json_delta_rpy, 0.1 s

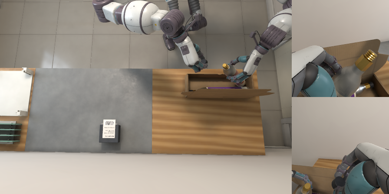R 677 -350 372, 27 60 -75, 92 -40 0, 16, tips 21 40 153, 34 79 155, 9 73 154. L 760 -172 235, -20 -45 -87, -91 42 0, 53, tips 22 -20 153, 33 -93 155, 9 -94 154. Base. Camera 892 -723 1234, -18 5 -98, 39 92 -2

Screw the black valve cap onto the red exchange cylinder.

{"right": {"position": {"x": 0.5, "y": -1.7, "z": 2.6}, "rotation": {"roll": -0.7, "pitch": -2.6, "yaw": 2.9}, "grip": 0.01}, "left": {"position": {"x": -2.6, "y": -6.3, "z": -4.4}, "grip": 0.32, "middle": {"middle_x": 0.8, "middle_y": -1.2, "middle_z": 0.3}}}
